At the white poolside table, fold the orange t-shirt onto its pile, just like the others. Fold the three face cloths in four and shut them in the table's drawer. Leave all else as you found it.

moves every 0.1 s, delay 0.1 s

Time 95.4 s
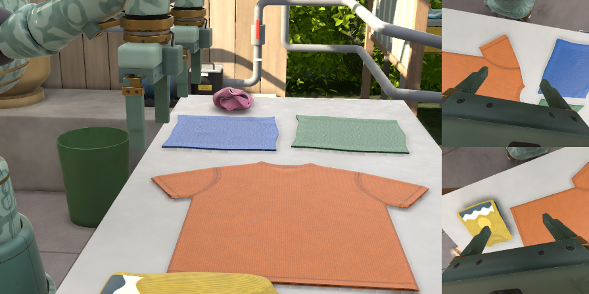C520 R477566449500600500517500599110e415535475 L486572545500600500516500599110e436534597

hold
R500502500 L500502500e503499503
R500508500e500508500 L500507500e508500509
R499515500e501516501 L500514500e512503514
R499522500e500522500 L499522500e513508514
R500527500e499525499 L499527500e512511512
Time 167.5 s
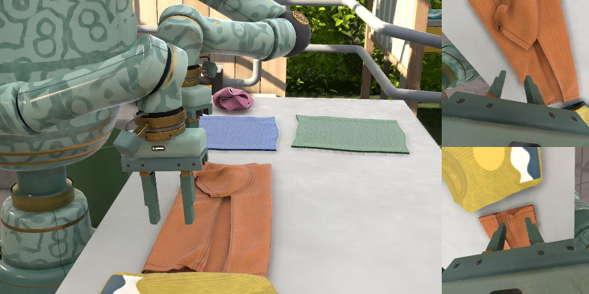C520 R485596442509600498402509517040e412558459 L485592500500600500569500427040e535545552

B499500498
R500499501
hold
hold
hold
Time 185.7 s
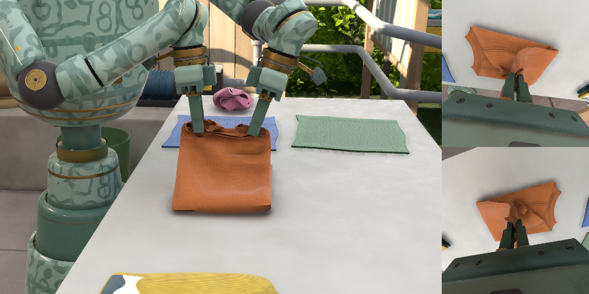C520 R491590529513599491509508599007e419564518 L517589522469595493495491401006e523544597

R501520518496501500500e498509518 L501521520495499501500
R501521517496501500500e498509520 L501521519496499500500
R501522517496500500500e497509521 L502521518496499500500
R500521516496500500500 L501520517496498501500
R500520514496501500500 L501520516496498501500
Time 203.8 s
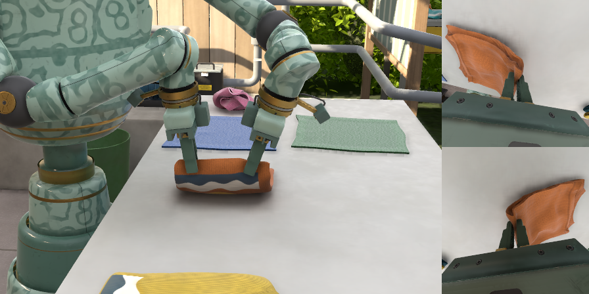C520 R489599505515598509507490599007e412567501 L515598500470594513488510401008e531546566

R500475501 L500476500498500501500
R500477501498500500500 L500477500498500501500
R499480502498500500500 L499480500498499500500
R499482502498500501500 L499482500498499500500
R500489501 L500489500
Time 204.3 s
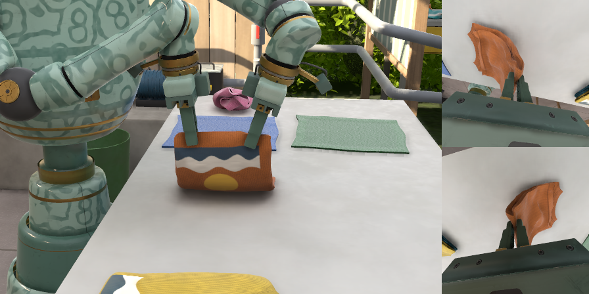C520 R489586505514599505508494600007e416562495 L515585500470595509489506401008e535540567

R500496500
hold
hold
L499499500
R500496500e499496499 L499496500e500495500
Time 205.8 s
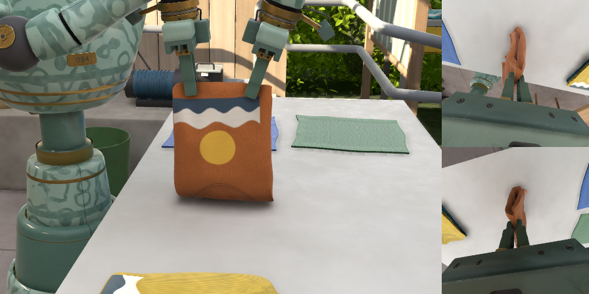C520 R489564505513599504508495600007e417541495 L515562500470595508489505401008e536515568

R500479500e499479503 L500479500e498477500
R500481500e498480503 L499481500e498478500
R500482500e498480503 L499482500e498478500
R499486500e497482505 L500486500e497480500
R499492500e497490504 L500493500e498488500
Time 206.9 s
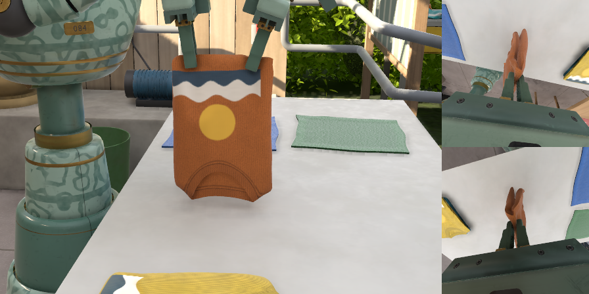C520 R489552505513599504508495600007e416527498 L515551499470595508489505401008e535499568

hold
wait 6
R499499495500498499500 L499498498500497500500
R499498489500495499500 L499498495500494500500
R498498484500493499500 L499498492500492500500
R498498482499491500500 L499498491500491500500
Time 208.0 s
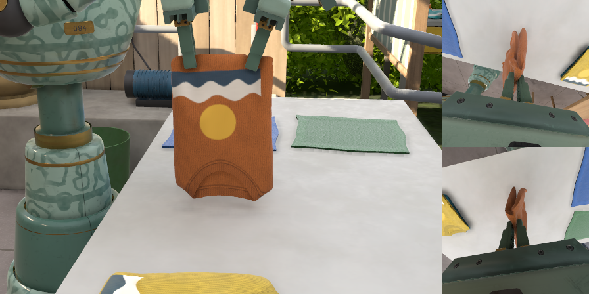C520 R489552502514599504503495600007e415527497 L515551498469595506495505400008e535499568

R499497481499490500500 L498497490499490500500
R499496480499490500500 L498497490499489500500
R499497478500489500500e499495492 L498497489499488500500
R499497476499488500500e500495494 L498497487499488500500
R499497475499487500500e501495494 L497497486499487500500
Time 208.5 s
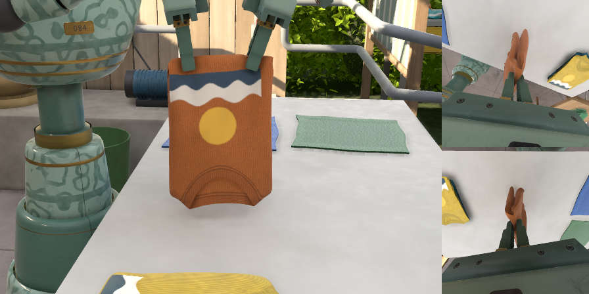C520 R489551491513599506484496599007e414524491 L514550492469595499515504401007e534499566

R499497475499487500500e501494493 L496497486499487500500
R499496475499487500500e502493494 L496497487500486500500
R500496474499487499500e503492494 L496497486500486499500
R500497474499487499500e504492495 L496497486499486499500
R500496474499486500500e506490495 L495497486499486500500
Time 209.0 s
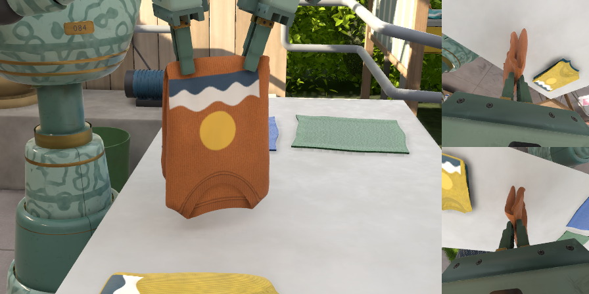C520 R489550477512599508461497592007e416521488 L513549485471595491538503408007e533498563

R501496475499486500500e507488495 L495496486499486500500
R502496476499487500500e507487495 L496497486499486499500
R501497477499488499500e507488496 L495497486499487499500
R501497477499488499500e507487495 L494497486499488500500
R501497478498488499500e508486495 L495497487499488500500
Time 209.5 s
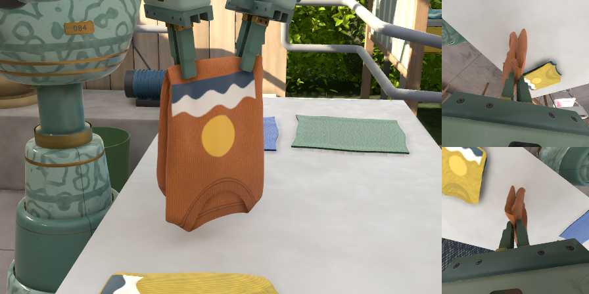C520 R490548464511599510440498580007e419515485 L510547477475595482560501420007e531498560

R502497480499489500500e508485497 L495498488500489500500
R502496482499490500500e508484497 L495497489500490499500
R502497484499491499500e507485497 L496497490500490499500
R501497485499492499500e506486498 L496497491499491500500
R501498489499493500500e506487498 L496499492499493500500
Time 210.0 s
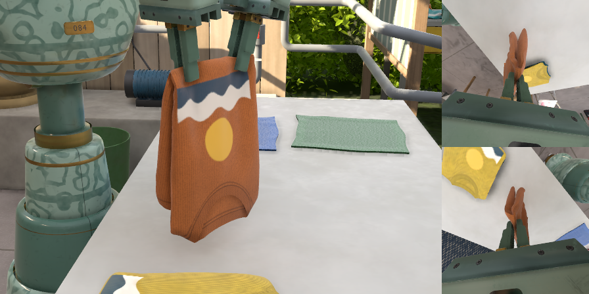C520 R491547454510599511426500567007e423506483 L508546471479595478574501433007e529497555

R501498494e504492499
L499499499
L500499500500499500500
hold
L499499501
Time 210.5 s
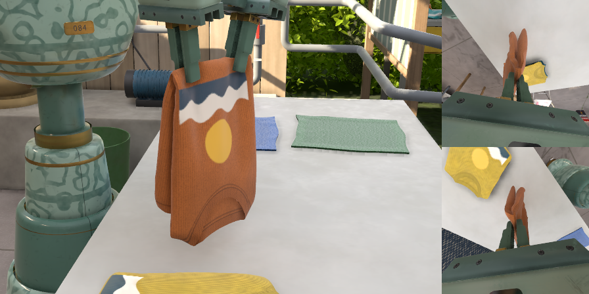C520 R491547451509599510423500563007e425503483 L508546469480595476578500437007e529497554

hold
hold
hold
B501498501
B503495504
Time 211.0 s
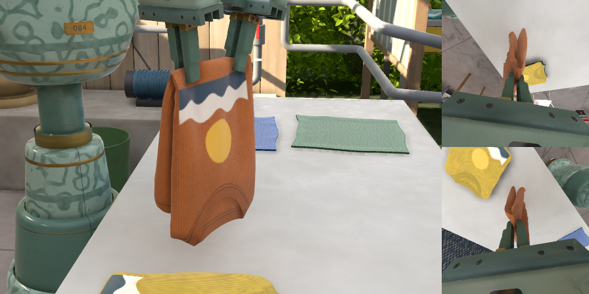C520 R491547451509599510423501563007e425503483 L507546469480595476578500437007e529497554

B505490507
B508486510
B510482514
R499500499501499500500 B513478517
B515474519
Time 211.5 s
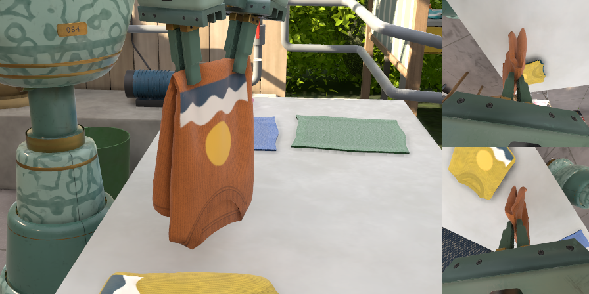C520 R492547447509599511420500560007e425503477 L508546465481595475580500440007e526497552

B517471521
B518468524
B520465527
B522462529
B524460531
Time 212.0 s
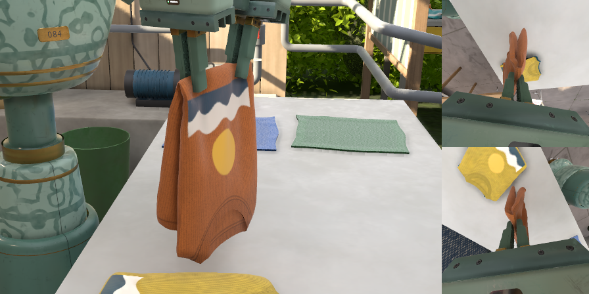C520 R494547437507599512415500553007e425502462 L508546457483595474585500447007e520497545

B525458532
B526456533
B527455534
B528454535
B528453536
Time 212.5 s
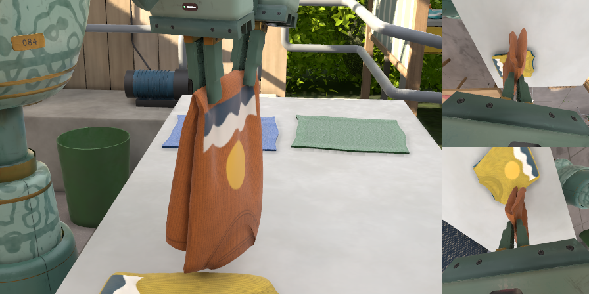C520 R499547423506599513409500542007e427502440 L511546444487595472591500458007e511497533

B528453536
B528453535
B527453535
B527454535
B526456534
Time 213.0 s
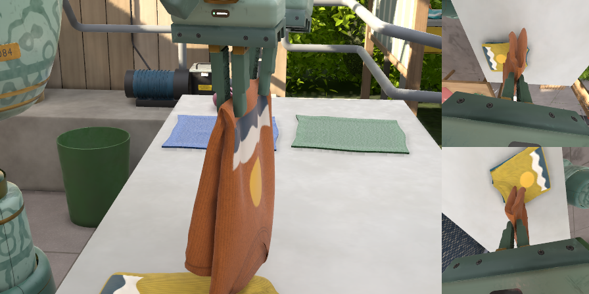C520 R506547409504599514405500530007e433502416 L515546431491595470595500470007e504497520

R500499501 B525457532
B524459531
B523462529
B521465527
B519467525
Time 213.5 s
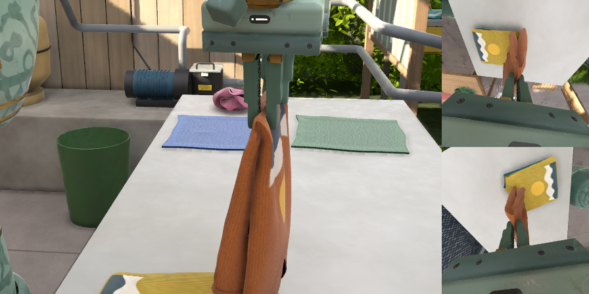C520 R514547397503599514402500518007e441502396 L520546420494595470598500482007e499497507

B517470523
B515473520
B513477517
B511481514
B509485511
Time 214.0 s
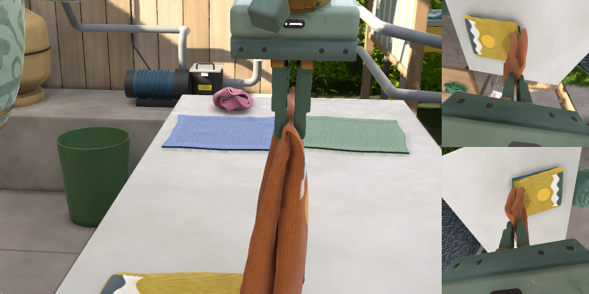C520 R520547390502599514401500511007e447502382 L524546414496595469599500489007e496497498

B506489508
B503494505
hold
hold
hold
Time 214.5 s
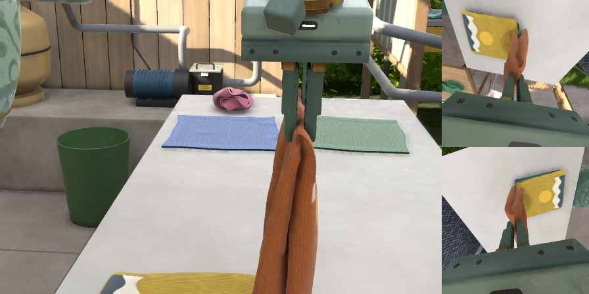C520 R522547388501599514400500509007e449502378 L525546412497595469600500491007e495497495

hold
hold
hold
hold
hold
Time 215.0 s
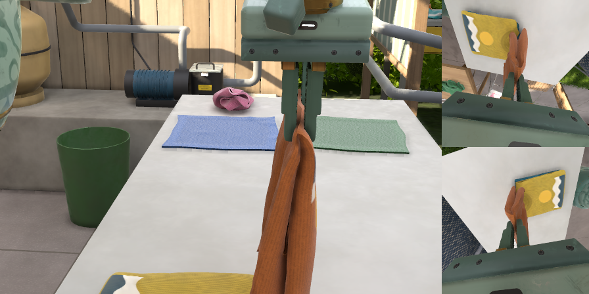C520 R522547389501599514400500509007e449502378 L525546412497595469600500491007e495497495

hold
hold
hold
hold
hold
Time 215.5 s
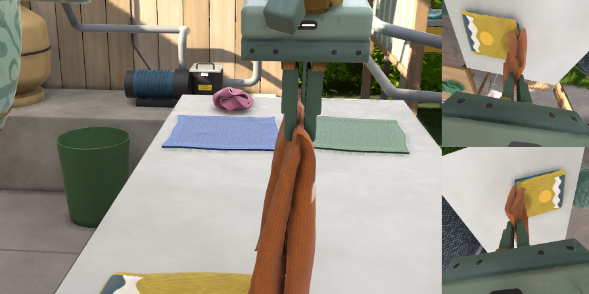C520 R522547389501599514400500509007e449502378 L525546412497595469600500491007e495497495

hold
hold
hold
hold
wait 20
R507500499500499500500 L506500502500499500500
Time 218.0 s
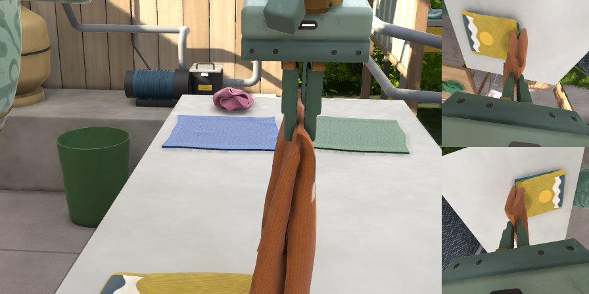C520 R522547389501599514400500509007e449502378 L525546412497595469600500491007e495497495

R514500498500498500500 L511500504500498500500
R515500499 L512501505500497500500
R509502501500498499500e511459505 L508502504
R502504502e504488503 L502505503500499499500
R498508501499499499500 L496508501500499498500
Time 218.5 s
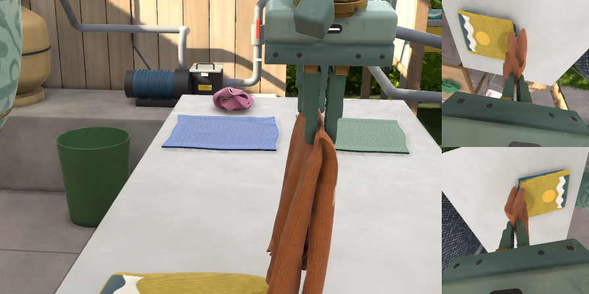C520 R527548388501599514400500507007e454486381 L530547414498595469600500494007e495496495

R495513500499499498500 L494513501500498498500
R493515500 L493515502500498498500
R491517500500500497500 L491516502500499498500
R489517500499500497500 L488516502500499497500
R485518500499500497500 L485517502500499497500
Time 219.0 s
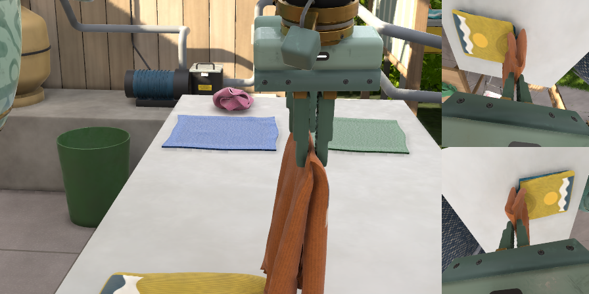C520 R524555389504599514400503505007e450501381 L527554414501595469600497496007e494501497

R482518501500501497500 L481517502500499497500
R478519502500501496500 L478517502500498496500
R475519501499500496500 L476518502500498496500
R475519501499500496500e470536499 L475518502500499496500
R476519501500501496500e470531500 L475518502500499495500
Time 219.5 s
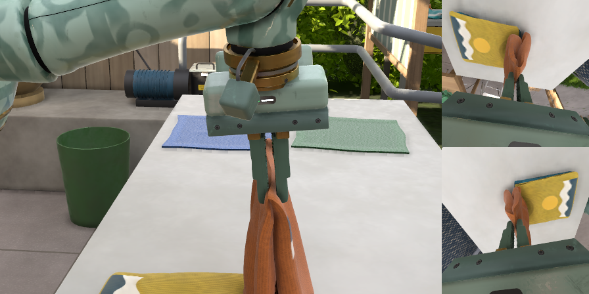C520 R514564389511599513401510506007e437522383 L517563415508595469600491498007e491507502

R476519501500501496500e470528503 L476518503500498495500
R477518501499500496500e470525505 L477517503500498496500
R477519502499500495500e470523503 L477517502500498496500
R477519501500501495500e468521500 L477517502500498496500
R477519500500501496500e468519498 L476517502499499496500
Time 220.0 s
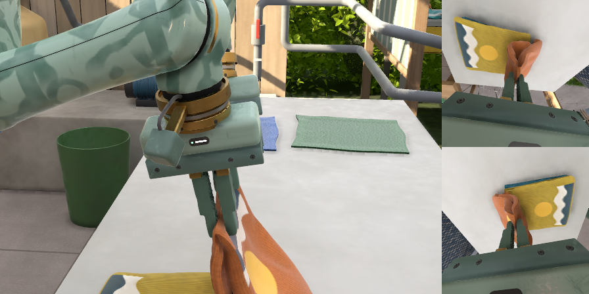C520 R502574390519597513402518507007e421537384 L505573416517594469598483501007e487513505

R477518501499501496500e469517501 L476518502499499495500
R477518501499500495500e468515500 L477518502500498495500
R478518501500500495500e468513498 L478516502500498495500
R478518501500501495500e468511501 L478517502500498495500
R479519501499501495500e468510506 L479518502500498495500
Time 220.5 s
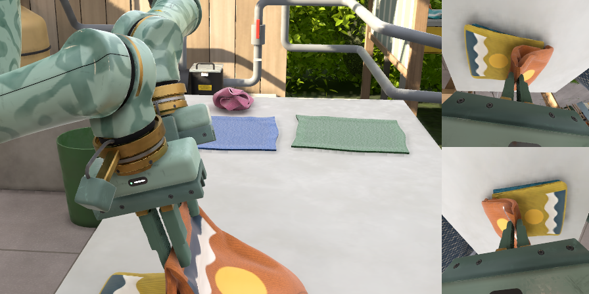C520 R490584391528595512404527508007e404546383 L492583417525591469597474504007e481521506

R479519501499501495500e469508505 L479518502500498495500
R479518501500501495500e469507504 L479517502500498495500
R481516501500500496500 L480515502500499496500
R482515501499500496500 L482514502500499496500
R485512501499500496500e477502502 L485512502500499497500
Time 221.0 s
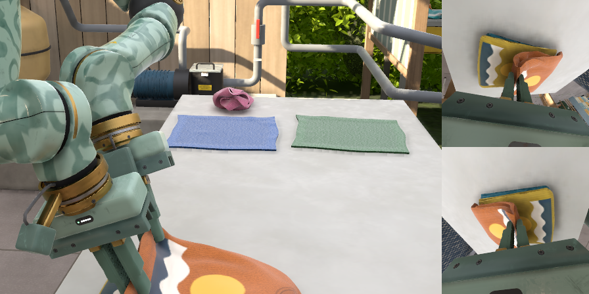C520 R479593392536593512407535510007e388550386 L481592417534589469594466506007e474529505

R486511501500501497500e480501499 L486511502500499497500
R487509500500501497500 L487509501500499497500
R488508500 L488508501500499497500
R489507500499500498500 L489507502500499498500
R491505500 L491505502500499498500
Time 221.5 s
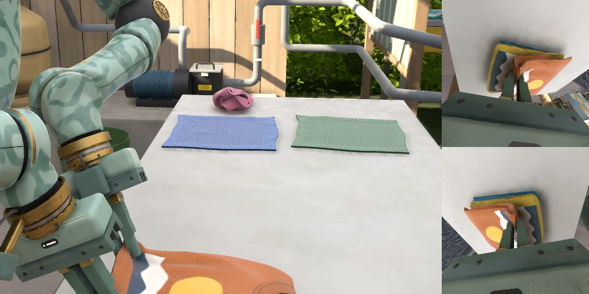C520 R471599392541590511409540510007e377551387 L474598418539587469592461508007e468534503

R494503500
L498500500
L500500500
hold
hold
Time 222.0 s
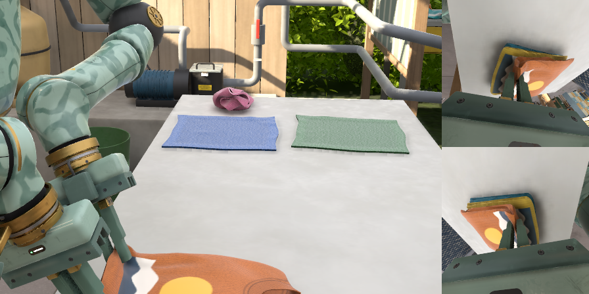C520 R469600392542590511410541510007e374551388 L472599418541586470591460509007e466536503

hold
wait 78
R495501500500501499500 L495501501
R490503501 L491502502500501500500
R488503501 L488503502
R489503500 L489503502
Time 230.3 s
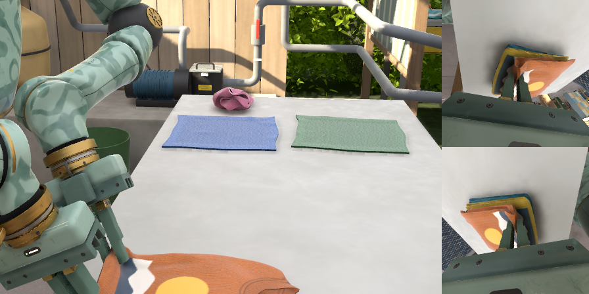C520 R467601392543590511410542511007e371550389 L470600418541586469591460508007e465537503

R493503500 L492503501
R495503500 L495502501
hold
hold
hold
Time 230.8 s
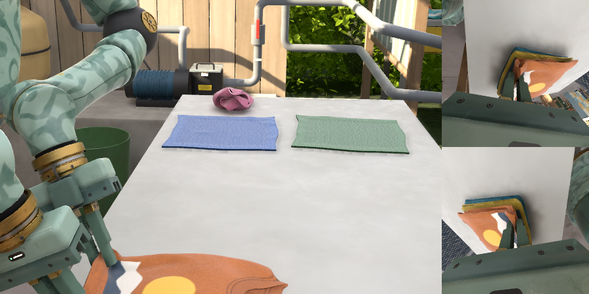C520 R464602393543590511410542511007e368550390 L466601418541586469591460508007e463538503

R499500499500500500507 L499500500500500500507
R498499500500500501519 L499500500500500500519
L498499501500500501500
R499498501500500502504 L498497500500500502504
R499498500500500503500 L498497500501501503500
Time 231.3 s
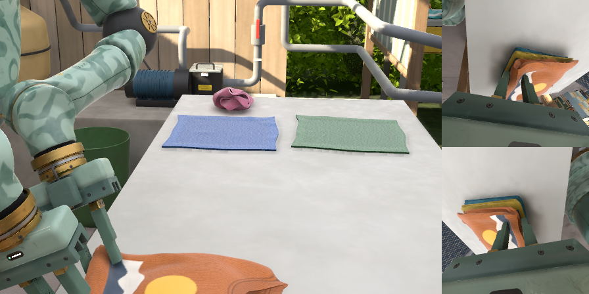C520 R463602392542590511410541511026e368550390 L466601418540586469591460507026e463538504

R497497500500500504500 L498497500501501504500
R494496500500499506500 L495497501500502505500e507495501
R490495501501499507500 L490495501500502507500
R488493502501499509500 L487493501501503509500
R487490501501499511505 L487490502501504510505
